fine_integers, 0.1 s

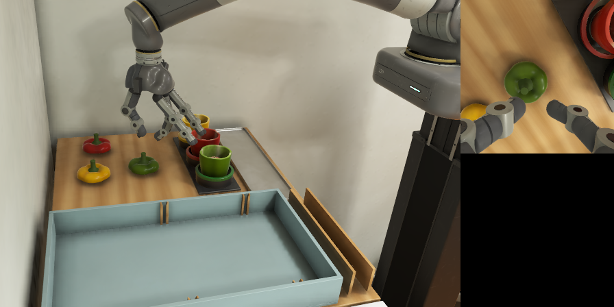R 684 -192 114, -1 0 -100, -82 57 1, 23, tips 0 -25 175, 30 123 158, 0 21 178, -30 124 158. Camera 835 862 596, -29 -84 -45, -95 29 7
68441,-19225,11355,14430,-27773,-88,2309,0,-2548,17543,3035,12324,15821,0,2091,17764,-3034,12398,15753

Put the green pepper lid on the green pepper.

70007,-20078,9227,14496,-27872,34,2333,0,-2584,17555,3034,12308,15789,0,1943,17752,-3034,12320,15830
